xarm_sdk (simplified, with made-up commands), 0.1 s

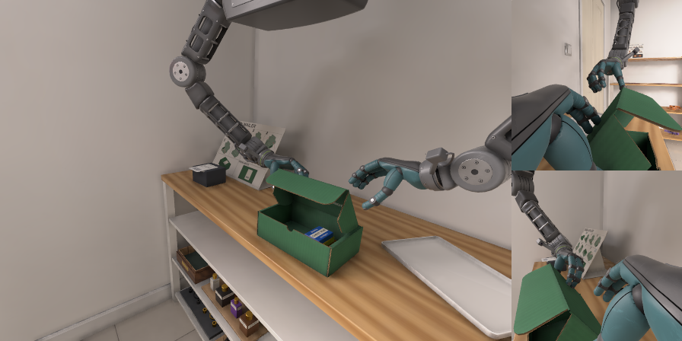R 49 -204 975, -29 59 -75, 63 71 32, 70, tips 15 4 124, 21 89 126, 4 89 125, -13 89 121. L 42 5 924, -37 -64 -67, -47 75 -46, 63, tips 15 -8 124, 24 -88 125, 6 -84 125, -10 -40 65. Base. Camera -508 -445 1185, 65 71 -29, 74 -67 3
right.set_servo_cartesian([48.6, -203.9, 974.6, 157.0, -35.3, 152.5])
right.set_gripper_position(622)
right.move_thumb(14.8, 4.0, 124.3)
right.move_index(21.0, 89.2, 125.6)
right.move_middle(3.7, 89.2, 125.2)
right.move_ring(-12.6, 89.3, 121.4)
left.set_servo_cartesian([42.1, 5.1, 923.8, -145.4, -35.5, -169.7])
left.set_gripper_position(555)
left.move_thumb(15.2, -8.0, 124.5)
left.move_index(23.9, -87.8, 125.3)
left.move_middle(6.1, -83.5, 125.3)
left.move_ring(-10.0, -40.5, 64.6)
base.move(0.0, 0.0, 0.0)

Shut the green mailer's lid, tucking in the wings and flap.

right.set_servo_cartesian([43.3, -201.9, 992.7, 165.4, -33.2, 140.7])
right.set_gripper_position(628)
right.move_thumb(15.0, 3.6, 124.3)
right.move_index(20.8, 88.9, 125.6)
right.move_middle(3.7, 89.6, 125.2)
right.move_ring(-12.5, 89.7, 121.4)
left.set_servo_cartesian([41.1, 5.2, 923.1, -145.4, -35.4, -169.8])
left.set_gripper_position(524)
left.move_thumb(14.7, -10.0, 124.5)
left.move_index(23.9, -84.3, 125.4)
left.move_middle(6.0, -82.9, 125.3)
left.move_ring(-10.0, -40.5, 64.7)
